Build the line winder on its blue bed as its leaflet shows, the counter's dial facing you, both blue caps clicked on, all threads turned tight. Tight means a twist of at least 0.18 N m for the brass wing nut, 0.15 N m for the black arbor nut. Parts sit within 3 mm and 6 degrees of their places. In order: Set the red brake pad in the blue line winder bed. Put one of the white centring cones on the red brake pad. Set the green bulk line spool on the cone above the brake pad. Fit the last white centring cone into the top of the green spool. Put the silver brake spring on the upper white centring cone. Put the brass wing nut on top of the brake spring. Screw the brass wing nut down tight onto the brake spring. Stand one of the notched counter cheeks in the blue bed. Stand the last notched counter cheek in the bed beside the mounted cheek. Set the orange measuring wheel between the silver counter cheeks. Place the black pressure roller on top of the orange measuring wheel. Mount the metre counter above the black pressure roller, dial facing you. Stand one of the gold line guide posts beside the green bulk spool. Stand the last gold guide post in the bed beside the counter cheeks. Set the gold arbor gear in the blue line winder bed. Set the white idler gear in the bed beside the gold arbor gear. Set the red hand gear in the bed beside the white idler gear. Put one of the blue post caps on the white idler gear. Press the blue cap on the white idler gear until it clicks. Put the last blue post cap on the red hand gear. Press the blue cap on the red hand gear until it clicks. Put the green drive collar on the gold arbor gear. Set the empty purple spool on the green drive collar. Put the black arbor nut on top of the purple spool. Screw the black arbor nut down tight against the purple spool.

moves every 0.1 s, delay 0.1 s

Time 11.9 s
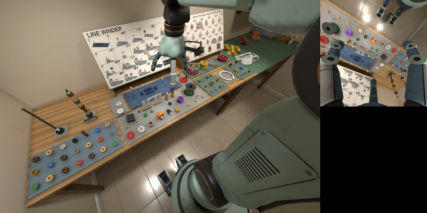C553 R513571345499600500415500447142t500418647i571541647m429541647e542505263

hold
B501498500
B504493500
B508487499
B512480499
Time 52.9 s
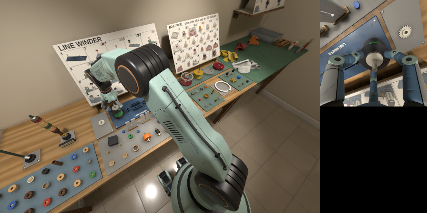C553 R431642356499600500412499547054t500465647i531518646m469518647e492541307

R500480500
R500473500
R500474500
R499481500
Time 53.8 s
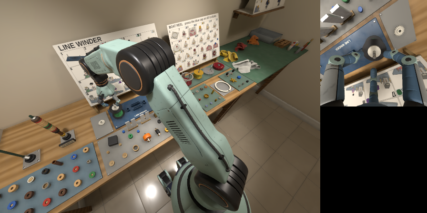C553 R431630356499600500412499547053t500466647i530517646m470517647e495537305

R516492501500501500500
R532491502500503500500t500505500i496498500m504498500
R549495502500504499500t500504500i496498500m504497500
R559499502500505499500t500501500i499500500m501499500
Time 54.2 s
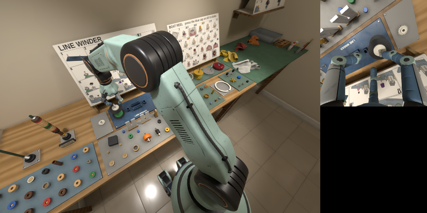C553 R438628356499600500413499549044t500470647i527515646m473516647e500533304

R564503502500505500500t500504499i495497499m505497499
R563506502500505500500t500501500i498499500m502499500
R563507502500505499500t500503499i497498499m504498499
R563508503500505499500t500499500i501500500m499500500
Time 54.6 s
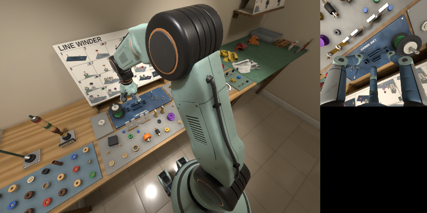C553 R464629357499600500417499555036t500474646i523513646m477513646e514522300

R562509503499505499500i500500501m499500501
R563511502499505499500t500499501i501500501m499501501
R562512502500505499500
R562513502500505499500
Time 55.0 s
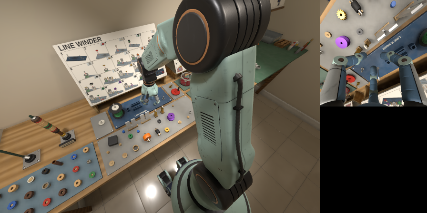C553 R492633358499600499421500561037t500473646i523513647m477513647e524517298

R561513503500505499500
R561515503500505499500
R561516502500505499500
R561518502500505499500
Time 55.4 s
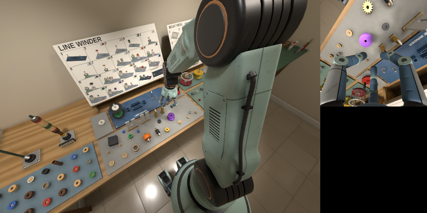C553 R519639359499600500426500567037t500473647i523513647m477514647e532516299

R561520503501505499500
R557522503501504499500
R551525503500504499500
R538525502
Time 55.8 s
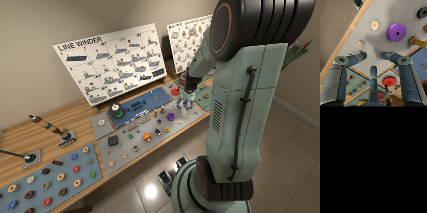C553 R545647360499600500431499572037t500473647i523513647m477514647e540518305

R522522501500502499500
R509515500
R502507500
hold
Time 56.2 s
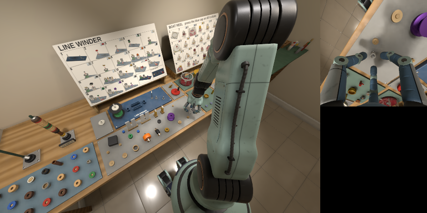C553 R556656361500600500433500575037t500473647i523513647m477514647e545522312

hold
hold
R500506500t500505500i496498500m505497500
R501511501
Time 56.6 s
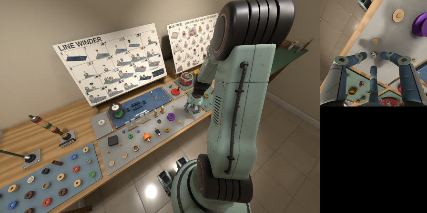C553 R556657361500600500433500575037t500473647i523513647m477514647e545523313

R501513501t500505500i495498500m505497500
R500511500t500505500i495498500m505497500
R500508499t500505500i496497500m505497500
R500504500t500505500i496497500m505497500
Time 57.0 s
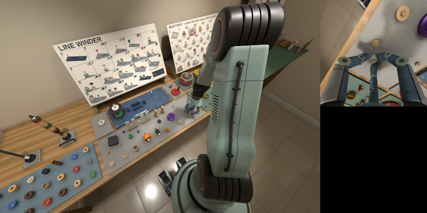C553 R556661361500600500433500575027t500479647i519511647m482511647e545525316

Rt500505500i495497500m505497500
Rt500505500i495497500m505497500
Rt500505500i495497500m505497500
Rt500503498i496498497m504497497
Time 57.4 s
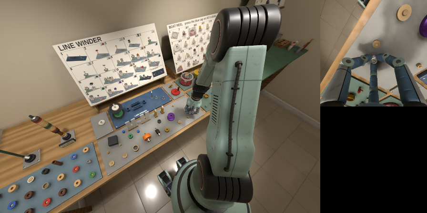C553 R556663361500600500433500575014t500485647i514508647m487508648e545526317

Rt500506496i492496495m509495494
Rt500509495i488493493m512493492
Ri489494494
Rt500508496
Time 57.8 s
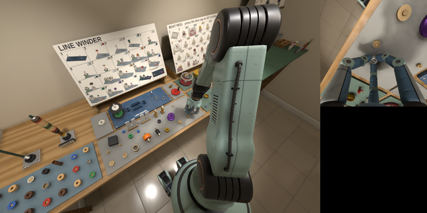C553 R556663361500600500433500575012t500486646i513507647m488507647e545526317

R499498500
R496489500
R491479500
R477473499
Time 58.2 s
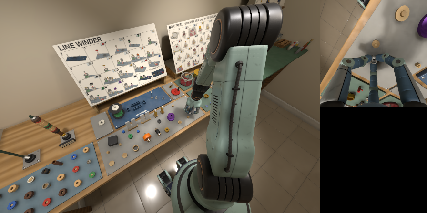C553 R556661361500600500433500575012t500486646i513507646m489507647e545525315

R462471498
R453473498
R451476499
R451479499
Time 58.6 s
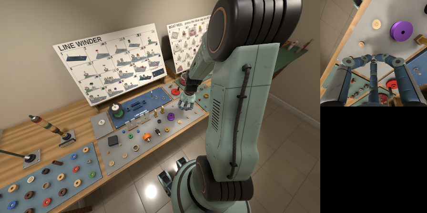C553 R541649360500600500433500575012t500486646i513507646m489507647e539519306

R449480499
R448481498
R448482498
R448484499
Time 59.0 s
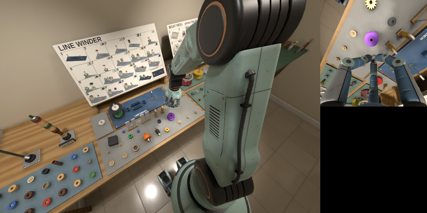C553 R519640359501600500433500575012t500486646i513507646m489507647e532516299

R447484499
R447485498
R448486498
R447487498
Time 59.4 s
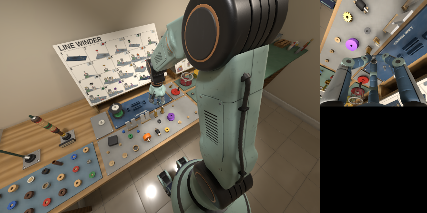C553 R499633359500600500433500575012t500486646i513507646m489507647e526516297

R447487498
R445488498
R446489499
R446490499
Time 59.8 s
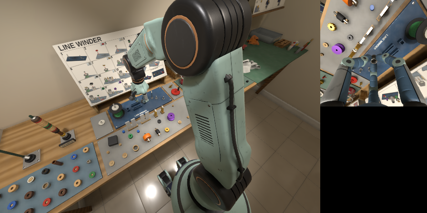C553 R476628358500600500433500575012t500486646i513507646m489507647e518520299

R445491498
R445494498
R446496498
R450501498
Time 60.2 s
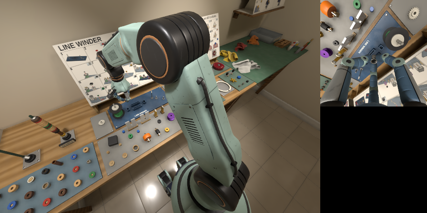C553 R449623357500600500433501575012t500487646i513507646m489507647e506527302

R456506498
R472513499
R488515500
R498510500
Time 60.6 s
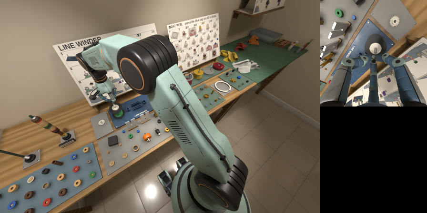C553 R432624356500600499433501575012t500487646i513507646m489507647e495536305

hold
hold
hold
R500501500
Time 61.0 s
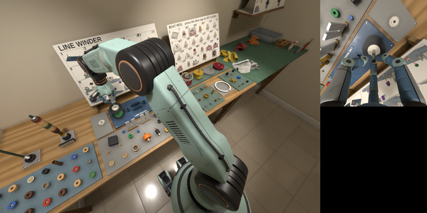C553 R430628356500600500433500575012t500487646i513507646m489507647e495537305

R500502500
R500503500
R500504500
R500505500
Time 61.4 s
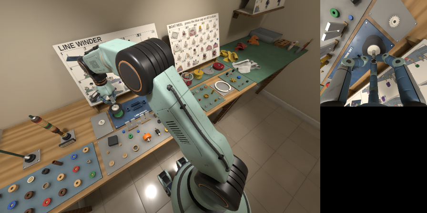C553 R430629356500600500433500575012t500487646i513507646m489507647e494538305

R500506500
R500505500i488495494m511495494
hold
hold
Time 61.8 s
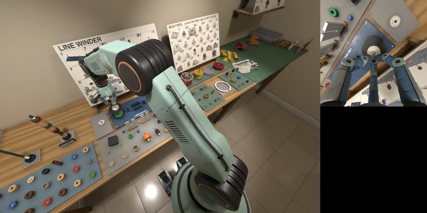C553 R430631356500600500433500575012t500487646i513507646m489507647e494538305

hold
R500508500
R500515500
R500517500
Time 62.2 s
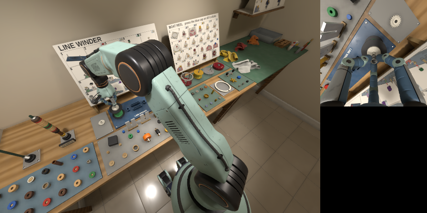C553 R430633356500600500433500575012t500487646i513508646m488507647e494539306

R500514500
R500508499
R500503500
hold
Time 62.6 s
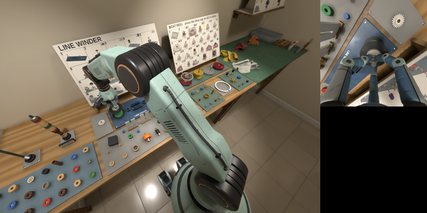C553 R430638356500600500433500575012t500487646i513508646m488507647e492541307

hold
Rt500503498i494497497m506497497
Rt500501500i499500500m501500500
Rt500498500i502501500m498501500
Rt500496500i504502500m497502500
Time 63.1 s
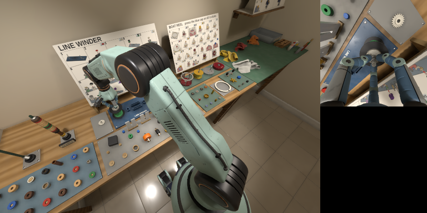C553 R430638356500600500433500575014t500486646i514508647m487508647e492541307

Rt500489500i509505500m490506500
Rt500486500i511506499m487507499
Rt500490500i508505500m490505500
Ri504502500
